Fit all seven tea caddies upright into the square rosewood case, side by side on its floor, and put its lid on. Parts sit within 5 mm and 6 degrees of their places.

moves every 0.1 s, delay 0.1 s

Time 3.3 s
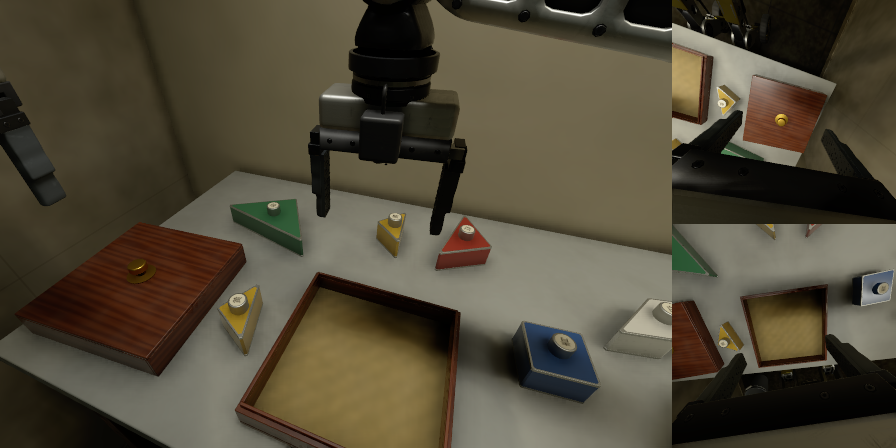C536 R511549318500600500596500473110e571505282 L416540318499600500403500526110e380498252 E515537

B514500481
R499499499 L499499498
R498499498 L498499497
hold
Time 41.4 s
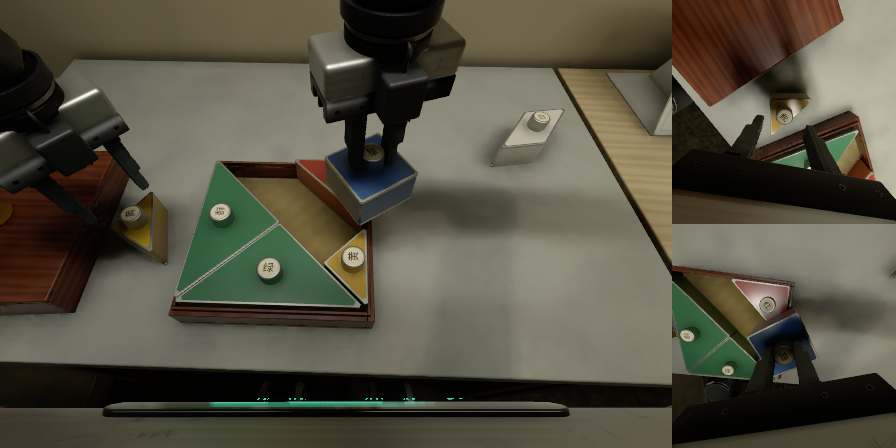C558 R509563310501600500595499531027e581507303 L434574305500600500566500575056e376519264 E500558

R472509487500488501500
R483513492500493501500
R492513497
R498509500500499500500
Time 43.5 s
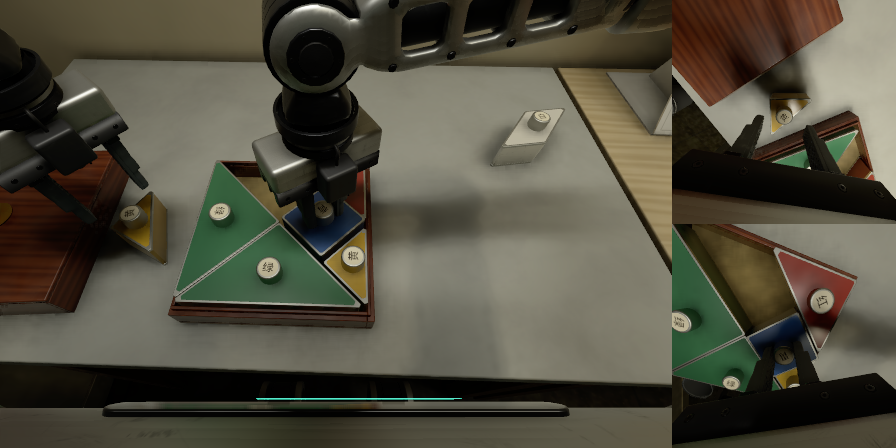C558 R496581304500600500587500550027e567516308 L434574305500600500566500575056e376519264 E500558

R500504500
hold
hold
R499500500500501500515 L500507501e500497500
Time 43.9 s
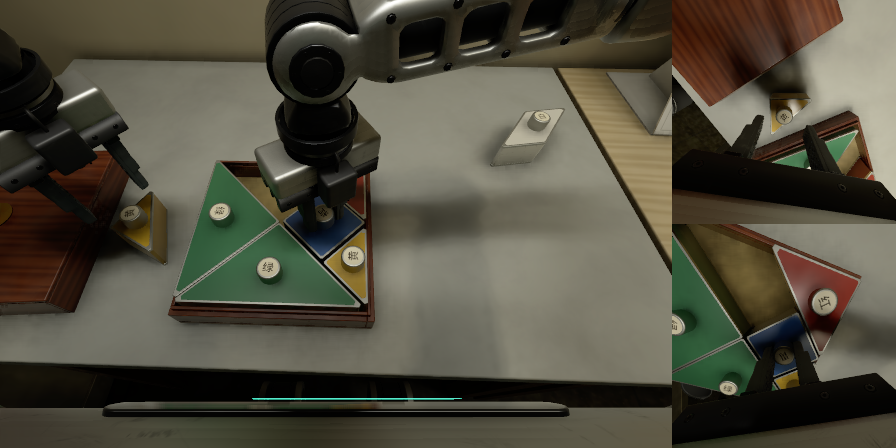C558 R496583304500600500587500550027e567517308 L434574305500600500566500575056e375519264 E500558

L500514501
R500500500 L500519501501499500500
L500521500
R500495500 L499517500
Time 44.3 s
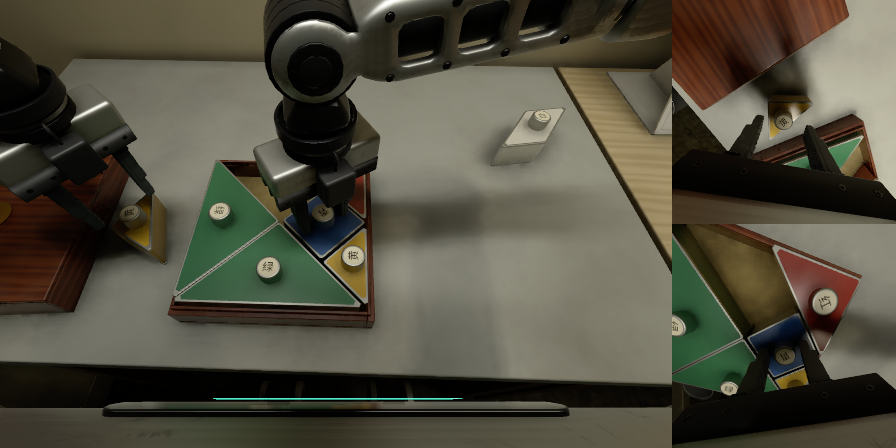C558 R496582304500600500587500549042e567517308 L434579306500600500565500576056e376519264 E500558

R500488500 L500512500500500499484
R502482500e503487498 L500507500
R505480502 L500503500500500500461
R512484507500499500500
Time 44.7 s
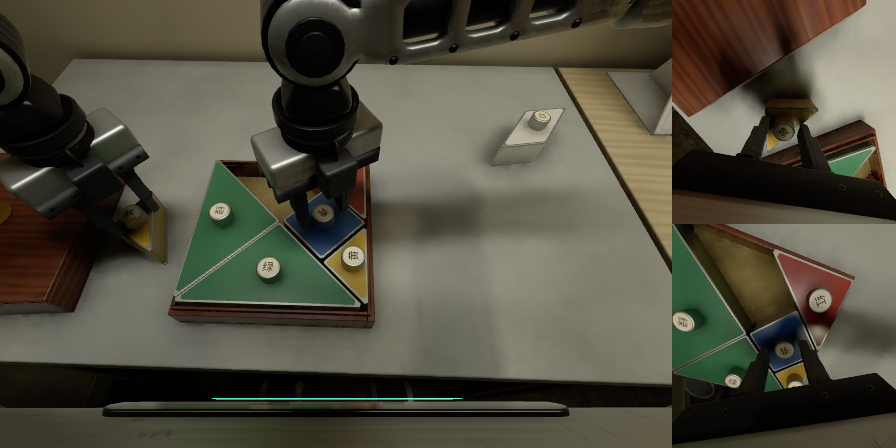C558 R496579304500600500587500549042e567514308 L434585306500600500565500576040e376520264 E500558

R521490512499499500514
R534495519
R544499525500499500500 L500500500
R550501528 L500494500
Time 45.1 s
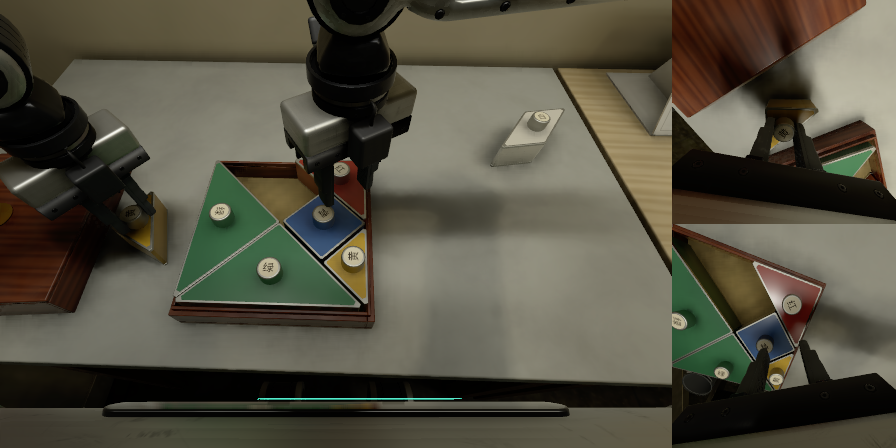C558 R503573308500600500587500550042e577512305 L434585306500600500565500576027e376521264 E500558

R553500530500498500500e542502480 L500486500
R554500530 L502476501500499500500
R554500530 L505468501500497500500
R554500530500499499500 L513463502500491500500
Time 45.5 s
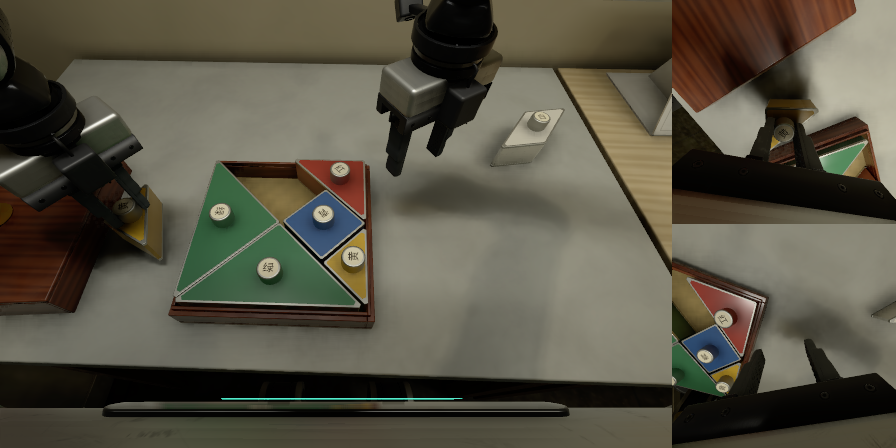C558 R528573322499600500585501552056e596514297 L434580306500600500565500576027e376519264 E500558

R554500531500498499500 L523462504500483500500
R554500531e520503483 L537466507500473500500
R554500530501499500500e516501485 L548473509500465500500
R554500530501498500500e512501488 L554483510500459500500
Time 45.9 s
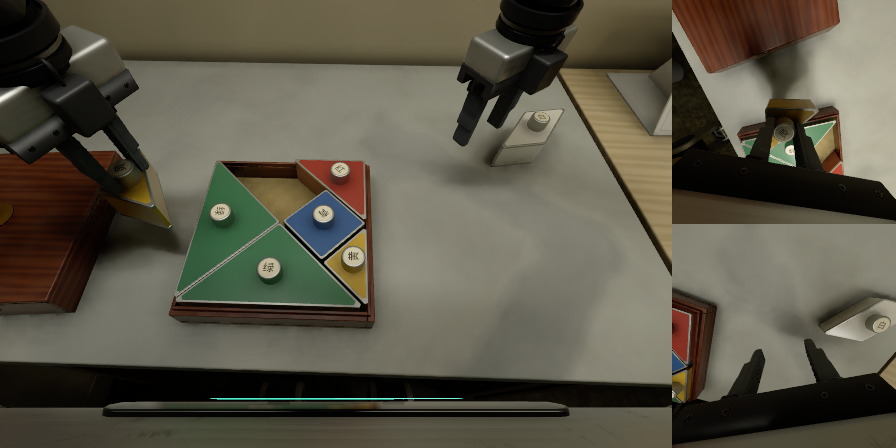C558 R551573335500600499585501553056e607517289 L444564308500600501544499590027e381512273 E500558

R552501529 L557493510500457500500
R546501526500499499500 L556501509500458499500e546482536
R538502521500499499500 L551507508500461499500e544488530
R526501515 L540514507500469499500e536495523
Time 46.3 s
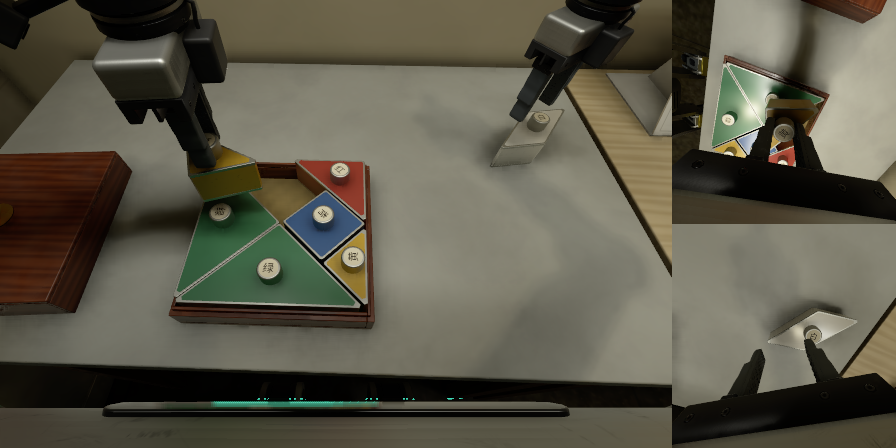C558 R574574347500600500584501555056e610518285 L468560312499600500484500599027e399503291 E500558

R515501509 L529520506500477499500
R506501504 L516519504500486499500
L507515502500494500500
L502508500
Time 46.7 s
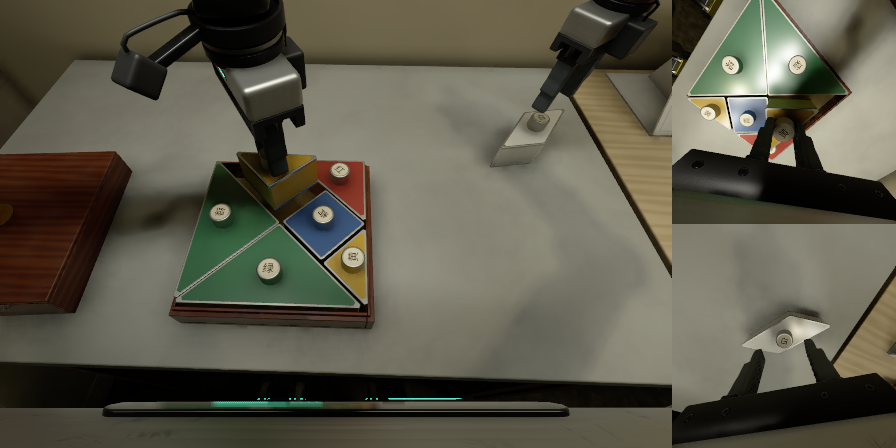C558 R582574352500600499583500555056e610519286 L482567314500600500450500587027e412503299 E500558

hold
hold
hold
L499502500500500499500
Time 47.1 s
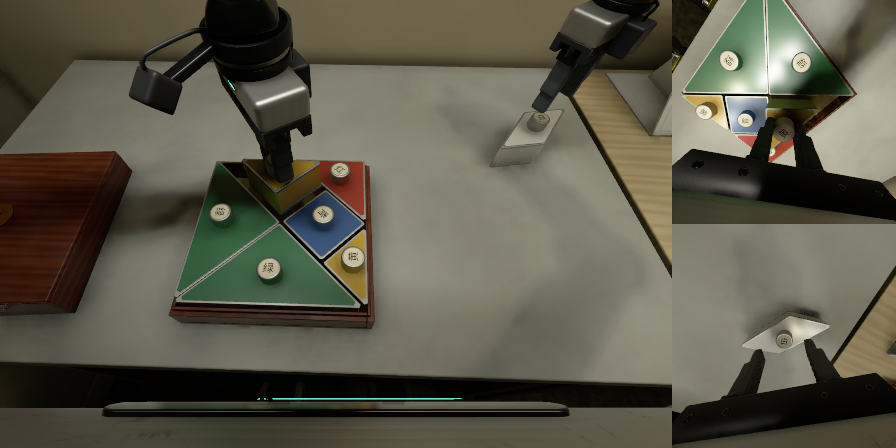C558 R582574352500600500583500555056e610519286 L482569314500600500449500586027e413503299 E500558

L498504500
L498506500500499499500
L500507500
L500509500
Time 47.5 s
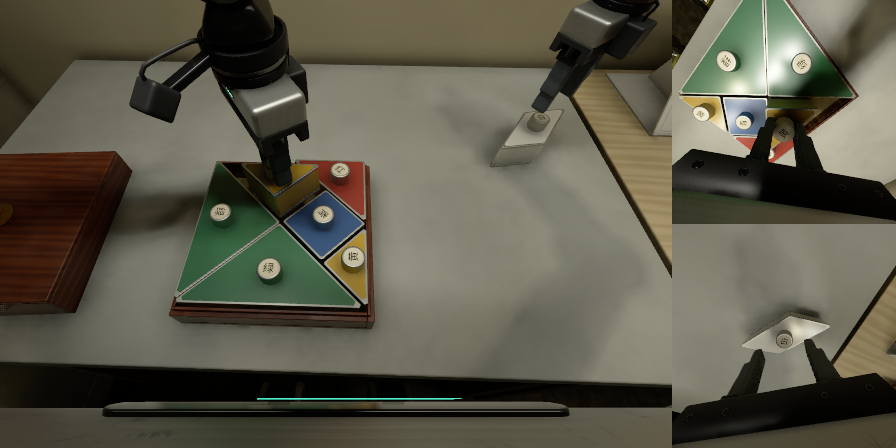C558 R582574352500600500583500555056e610519286 L482571314501600500448500585027e412505299 E500558

L500510500
L500511499
L500513498
L500514496
